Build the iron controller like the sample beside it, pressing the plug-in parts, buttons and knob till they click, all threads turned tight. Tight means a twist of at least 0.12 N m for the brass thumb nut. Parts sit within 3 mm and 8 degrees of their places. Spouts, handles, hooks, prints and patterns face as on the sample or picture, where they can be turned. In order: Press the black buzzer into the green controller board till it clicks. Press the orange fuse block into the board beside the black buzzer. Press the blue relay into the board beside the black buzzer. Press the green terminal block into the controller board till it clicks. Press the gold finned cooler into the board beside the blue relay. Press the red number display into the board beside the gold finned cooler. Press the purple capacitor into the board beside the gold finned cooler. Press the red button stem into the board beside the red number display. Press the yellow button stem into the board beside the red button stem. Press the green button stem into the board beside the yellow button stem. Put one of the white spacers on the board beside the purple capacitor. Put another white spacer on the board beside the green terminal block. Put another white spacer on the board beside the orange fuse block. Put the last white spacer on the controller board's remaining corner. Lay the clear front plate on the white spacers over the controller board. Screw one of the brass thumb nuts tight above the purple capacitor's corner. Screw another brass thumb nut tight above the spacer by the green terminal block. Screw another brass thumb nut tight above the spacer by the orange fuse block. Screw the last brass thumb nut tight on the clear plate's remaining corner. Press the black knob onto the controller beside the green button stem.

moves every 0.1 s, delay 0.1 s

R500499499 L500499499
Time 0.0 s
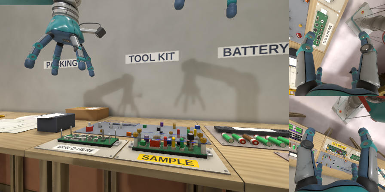C502 R529463289500600500416500555126t500427623i572500623m500572623r428500623e575423234 L448484328499600500584501446126t500573623i573500623m500427623r427500623e383448302 E533501

R500496499e505507508 L500496499
R499488499e511516519 L499488499e500495503
R500480500e510516523 L499480499e500492506
R501476500e505511521 L499477500e500490507
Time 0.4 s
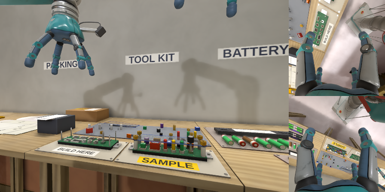C502 R529463288500600499416500554126t500427623i572500623m500572623r428500623e577430238 L448484328499600500584501446126t500573623i573500623m500427623r427500623e383450303 E533501

R500477499e501507518 L499477499e501489507
R500481499e499503513 L500480499e501489506
R500488500e499499507 L500488500e501496506
R500496500 Le501503505
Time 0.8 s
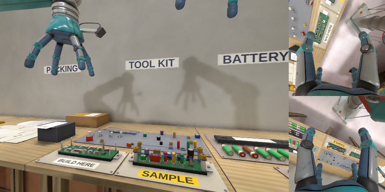C501 R529463289500600499416500554126t500427623i572500623m500572623r428500623e578442245 L448484328499600500584501446126t500573623i573500623m500427623r427500623e383454305 E533501

hold
hold
hold
hold
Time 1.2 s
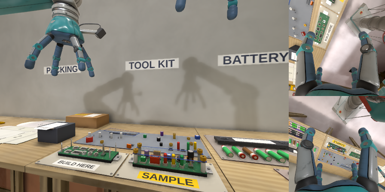C502 R529464289500600499416500554126t500427623i572500623m500572623r428500623e578442246 L448484328499600500584501446126t500573623i573500623m500427623r427500623e383455307 E533501

B500500501
B500500505
B500500513
B501500521
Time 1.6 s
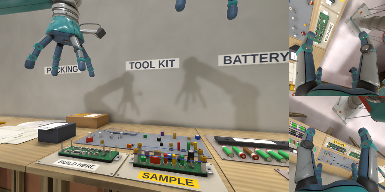C502 R529464289500600499416500554126t500427623i572500623m500572623r428500623e578442245 L448484328499600500584501446126t500573623i573500623m500427623r427500623e383455307 E533501

B501501528
B501502534
R499499500 B501503540
L499499500 B501504545
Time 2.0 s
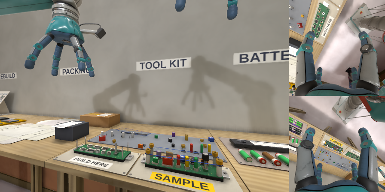C501 R529464289500600499416500554126t500427623i572500623m500572623r428500623e578442245 L448484328499600500584501446126t500573623i573500623m500427623r427500623e385455309 E533501

B501505550
B501507555
B502509560
B502510563
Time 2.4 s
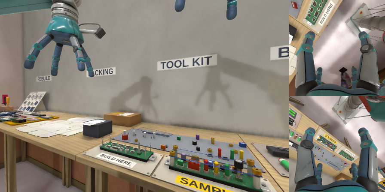C501 R529464289500600499416500554126t500427623i572500623m500572623r428500623e578442244 L447484328499600500584501446126t500573623i573500623m500427623r427500623e385455309 E533501

R499499501 B501512564
B501514567
L499499499 B501517572
B501519574
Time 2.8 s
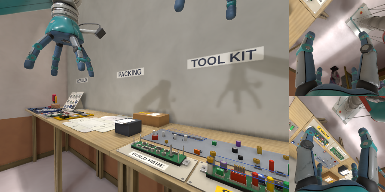C501 R529464289500600499416500554126t500427623i572500623m500572623r428500623e578442244 L447484328499600500584501446126t500573623i573500623m500427623r427500623e386455310 E533501

B501521576
B502524578
B504526580
R499499501 B505529579
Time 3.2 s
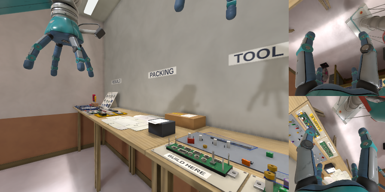C501 R529464289500600499416500554126t500427623i572500623m500572623r428500623e578442243 L447484328499600500584501446126t500573623i573500623m500427623r427500623e386455310 E533501

B506531575
L500498500 B507533571
B508536564
B508538559
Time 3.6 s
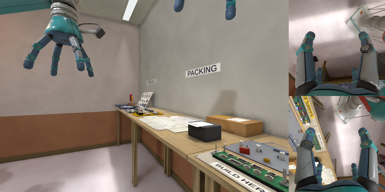C501 R529464289500600499416501554126t500427623i572500623m500572623r428500623e578442244 L447484328499600500584501446126t500573623i573500623m500427623r427500623e385455309 E533501

B507540556
B507542552
L500499500 B506544547
B505546544
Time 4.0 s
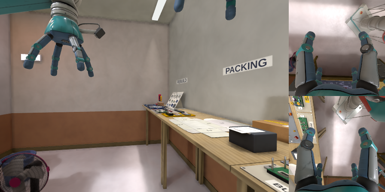C501 R529464289500600499416501554126t500427623i572500623m500572623r428500623e578442244 L447484328499600500584501446126t500573623i573500623m500427623r427500623e385455309 E533501

B504548539
B504550533
B503551527
B502553522
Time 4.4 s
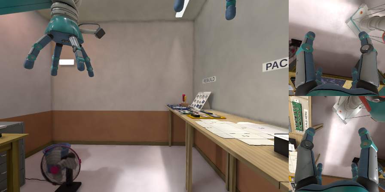C501 R529464289500600499416501554126t500427623i572500623m500572623r428500623e578442245 L447484328499600500584501446126t500573623i573500623m500427623r427500623e384455308 E533501

L501499500 B501554516
B501556509
B500557505
B500558499
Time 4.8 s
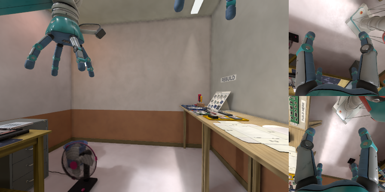C501 R529464289500600499416500554126t500427623i572500623m500572623r428500623e577442245 L447484328499600500584501446126t500573623i573500623m500427623r427500623e384455307 E533501

B499558495
R500498498 B499558492
B507558492
B521558493
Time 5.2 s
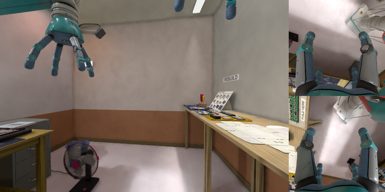C501 R529464289500600499416500554126t500427623i572500623m500572623r428500623e577442245 L448484328499600500584501446126t500573623i573500623m500427623r427500623e384455307 E533501

R501501504 B536557484
B546556480
B552555479
R499498498 B554554479
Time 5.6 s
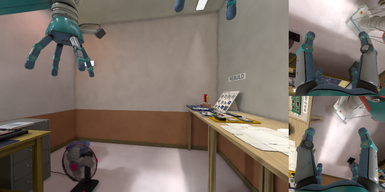C502 R529464289500600499416500554126t500427623i572500623m500572623r428500623e575442243 L447484328499600500584501446126t500573623i573500623m500427623r427500623e381455304 E533501

L498498498 B551553478
B543552478
B532552478
B519552477
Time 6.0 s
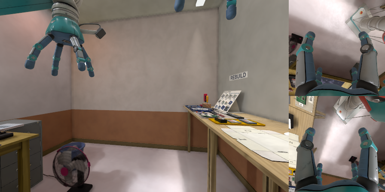C502 R529464289500600499416500554126t500427623i572500623m500572623r428500623e576442244 L448484328499600500584501446126t500573623i573500623m500427623r427500623e382455304 E533501

B507552473
B501552463
L502499499 B501551457
R503500501 B502549456
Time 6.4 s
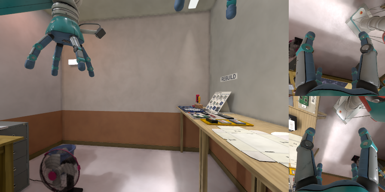C501 R529463289500600500416500554126t500427623i572500623m500572623r428500623e577442247 L448484328499600500584501446126t500573623i573500623m500427623r427500623e382455306 E533501

B504549435
L500499499 B505548416
R503499499500501500500 B505545410
B505543407
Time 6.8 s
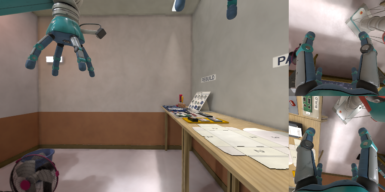C501 R529464289500600499416501555126t500427623i572500623m500572623r428500623e577442248 L448484328499600500584501446126t500573623i573500623m500427623r427500623e381455304 E533501

L500499500 B505541411
B505538421
B505535433
L499499500 B504533443
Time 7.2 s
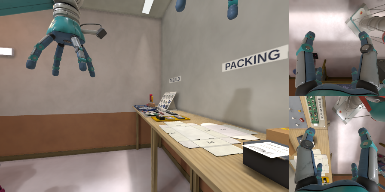C501 R529464289500600499417501555126t500427623i572500623m500572623r428500623e577442248 L448484328499600500584501446126t500573623i573500623m500427623r427500623e382455305 E533501

B502531457
L499499499 B501530478
hold
R497498499
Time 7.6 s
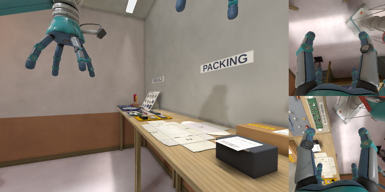C502 R529464289500600499417501555126t500427623i572500623m500572623r428500623e577442246 L448484328499600500584501446126t500573623i573500623m500427623r427500623e383455307 E533501

hold
L500499499
R500499500500499500500
hold
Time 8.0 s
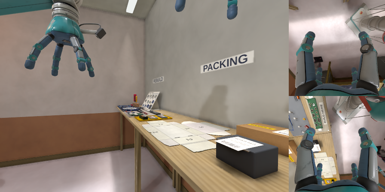C502 R529464289500600499416501555126t500427623i572500623m500572623r428500623e577442246 L448484328499600500584501446126t500573623i573500623m500427623r427500623e383455307 E533501

hold
hold
hold
B500500500
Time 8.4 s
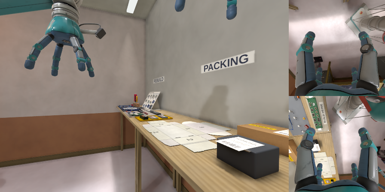C501 R529464289500600499416501554126t500427623i572500623m500572623r428500623e577442246 L448484328499600500584501446126t500573623i573500623m500427623r427500623e383455307 E533501

E492502
E472506
E442512
L501499500 E409518
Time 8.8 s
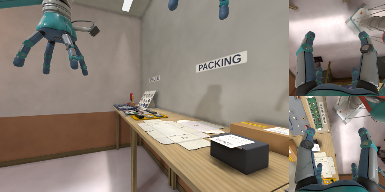C502 R525463291500600499413501549126t500427623i572500623m500572623r428500623e576442251 L441484324499600500587501452126t500573623i573500623m500427623r427500623e378455299 E529502

E381524
E360529
E348531
E346531
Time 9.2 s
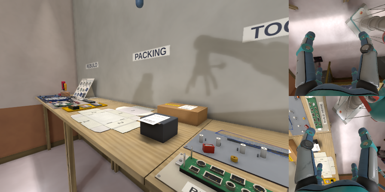C508 R489461294501600500400501499126t500427623i572500623m500572623r428500623e553439285 L400482282499600499600501501126t500573623i573500623m500427623r427500623e358452229 E500508

E355530
E373526
E400521
E433513
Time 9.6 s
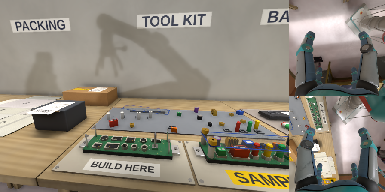C516 R451457275501600500419501442126t500427623i572500623m500572623r428500623e508436305 L385478214500600499581501559126t500573623i573500623m500427623r427500623e381449146 E464515

R501499500
hold
hold
hold
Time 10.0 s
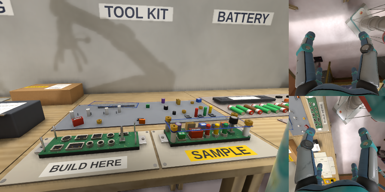C517 R443457266501600500430501429126t500427623i572500623m500572623r428500623e495435305 L389477195500600499570501572126t500573623i573500623m500427623r427500623e397448127 E454517

hold
hold
R500498499 L501499499
R503501501t500508500i492500500m500492500r508500500
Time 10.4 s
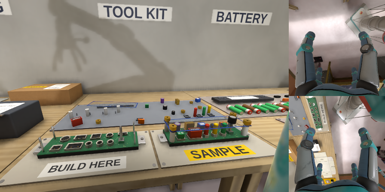C517 R443457266501600500430501428126t500427623i572500623m500572623r428500623e494435305 L389477194500600499569501572126t500573623i573500623m500427623r427500623e397448127 E454517

R508505506t500512500i488500500m500488500r512500500e509497511
R515510514t500511500i489500500m500489500r511500500e520493521
R522515522t500509499i490500499m500490499r510500499e530491529
R527520527t500506500i490500500m500490500r510500500e538491533
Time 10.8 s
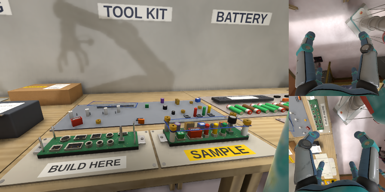C517 R447460271501600500430501428109t500439623i561500624m500561624r439500624e499434310 L389478194500600499569501572126t500573623i573500623m500427623r427500623e397448127 E454517

R531524531500501500500t500505500i489500500m500489500r511500500e541496534
R533525533t500505500i488500500m500488500r512500500e538507534
R533525533500501500500t500506500i489500500m500489500r511500500e536515533
R532525533t500508500i489500500m500489500r511500500e537517531
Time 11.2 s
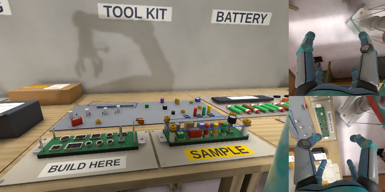C517 R461471285501600500429501429090t500446623i549500623m500549623r451500623e515433325 L389477194500600499569501572126t500573623i573500623m500427623r427500623e397448127 E454517

R533525533500501500500t500508500i488500500m500488500r512500500
R533525533t500509500i488500500m500488500r512500500
R533525533501501500500t500508500i488500500m500488500r512500500
R533525533501502500500t500511500i487500500m500487500r513500500
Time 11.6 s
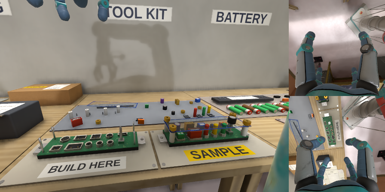C517 R475483299500600500429500430067t500455623i536500624m500536624r464500624e533441338 L389478194500600499569501572126t500573623i573500623m500427623r427500623e397448127 E454517

R533525533t500512500i487500500m500487500r513500500
R532525533500501499500t500512500i488500500m500488500r512500500e546515508
R532525533500501499500t500513500i494500500m500494500r506500500e546511503
R532525533500501500500t500513499i495500499m500495499r505500499 L500498499
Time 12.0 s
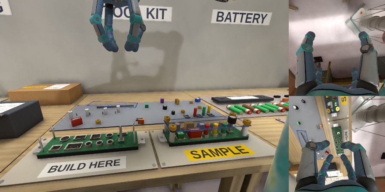C517 R489495314500600500427500432040t500469623i522500624m500522624r478500624e553448343 L389477194500600499569501572126t500573623i573500623m500427623r427500623e397448127 E454517

R533525533500502500500t500504499i493500498m500493498r507500498
R533526533t500512494i478500489m500478489r522500489
R532525533501501500500t500502500i497500499m500497499r503500499
R532525533501501500500t500511496i488500493m500488493r512500493
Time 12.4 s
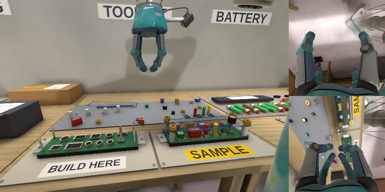C517 R504507329500600500426500433016t500481621i510500619m500510619r490500619e573454342 L389477194500600499570501572126t500573623i573500623m500427623r427500623e397448127 E454517

R533525533t500496503i511500505m500511505r489500505
R533526533500501500500t500500501i502500501m500502501r498500501
R531527532t500496503i510500505m500510505r490500505
R528528529
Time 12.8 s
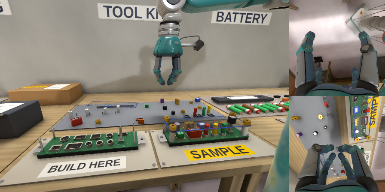C517 R518519344500600500425500434019t500481622i513500621m500513621r487500621e588456337 L389477194500600499569501572126t500573623i573500623m500427623r427500623e397448127 E454517

R525529526501501500500
R518526518i503500501r497500501
R509521509
R503513503
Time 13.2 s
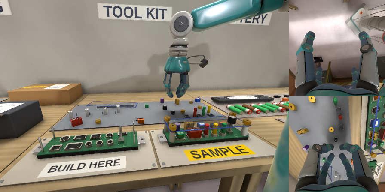C517 R527531353500600500424500435025t500481623i518500623m500518623r482500623e594457334 L389477194500600499569501572126t500573623i573500623m500427623r427500623e397448127 E454517

hold
hold
R500499499
hold
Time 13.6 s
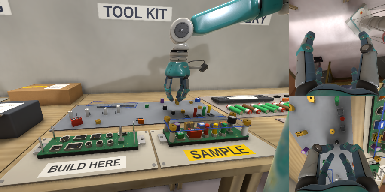C517 R527534354500600500424500435025t500480623i519500623m500519623r481500623e594458334 L389477194500600499569501572126t500573623i573500623m500427623r427500623e397448127 E454517

hold
hold
hold
hold
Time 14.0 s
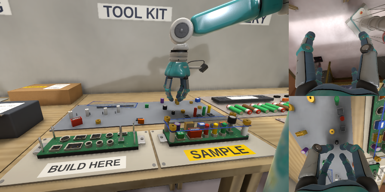C517 R527534354500600500424500435025t500480623i519500623m500519623r481500623e594458334 L389477194500600499569501572126t500573623i573500623m500427623r427500623e397448127 E454517

hold
hold
R501497500
hold
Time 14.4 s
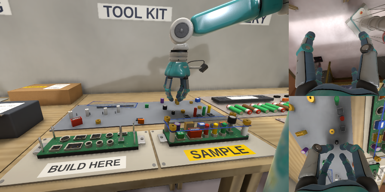C517 R527534354500600500424500435025t500480623i519500623m500519623r481500623e594458334 L389477194500600499569501572126t500573623i573500623m500427623r427500623e397448127 E454517

hold
R500499499
hold
R500500499
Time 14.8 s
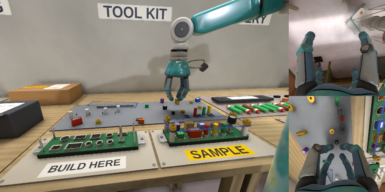C517 R527533354500600500424500435025t500480623i519500623m500519623r481500623e594458334 L389477194500600499569501572126t500573623i573500623m500427623r427500623e397448127 E454517

R500506500
R500514500
R500521500
R500525500
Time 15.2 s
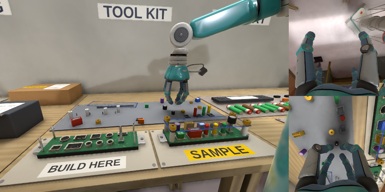C517 R527538354500600500424500435025t500480623i519500623m500519623r481500623e594459335 L389477194500600499569501572126t500573623i573500623m500427623r427500623e397448127 E454517

R501522500
R501515500
R500509500
R500506500
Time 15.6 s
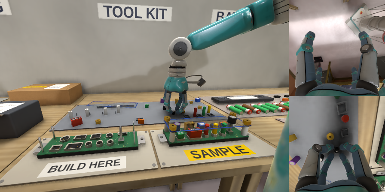C517 R527547354500600500424500435025t500480623i519500623m500519623r481500623e592463336 L389477194500600499569501572126t500573623i573500623m500427623r427500623e397448127 E454517

R500503500
hold
R501499499
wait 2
R500500500
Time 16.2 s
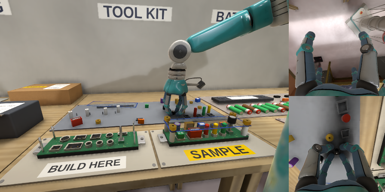C517 R527548354500600500424500435025t500480623i519500623m500518623r481500623e592464337 L389477194500600499569501572126t500573623i573500623m500427623r427500623e397448127 E454517

R500501500
Rm500501500
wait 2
R500498500
R500496500t500504500i496500500m500497500r504500500
Rt500505500i495500500m500495500r505500500
Rt500505500i495500500r505500500
Rt500505500i495500500m500495500r506500500
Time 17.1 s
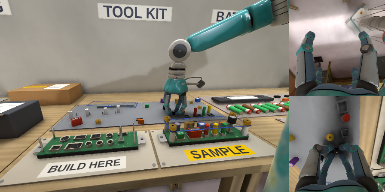C517 R527548354500600500424500435020t500483623i517500623m500517623r483500623e592464337 L389477194500600499569501572126t500573623i573500623m500427623r427500623e397448127 E454517

Rt500505500i495500500m500495500r506500500
Rt500505500i495500500m500495500r506500500
Ri498500500m500495500r502500500
Rt500505497i492500496m500492496r509500495
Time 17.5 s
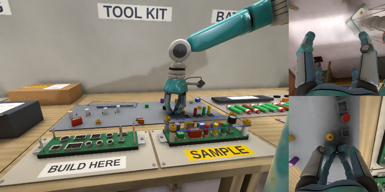C517 R527548354500600500424500435011t500488624i513500624m500513624r488500624e592464337 L389477194500600499569501572126t500573623i573500623m500427623r427500623e397448127 E454517

Rt500513491i480500487m500481487r520500486
Rt500520486i471500478m500471478r530500477
Rt500521485i470500476m500471477r530500476
Rt500520486i471500477r529500477
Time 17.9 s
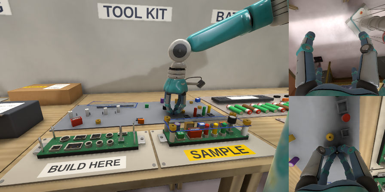C517 R527548354500600500424500435008t500490622i511500623m500511623r490500623e592464337 L389477194500600499569501572126t500573623i573500623m500427623r427500623e397448127 E454517

Ri471500478
hold
hold
R501491499499500500500
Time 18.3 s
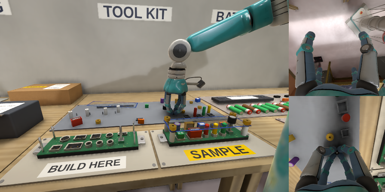C517 R527548354500600500424500435007t500490622i511500623m500510622r490500623e592464337 L389477194500600499569501572126t500573623i573500623m500427623r427500623e397448127 E454517

R500482499
R499470499
R496464495
R482471485500501500500
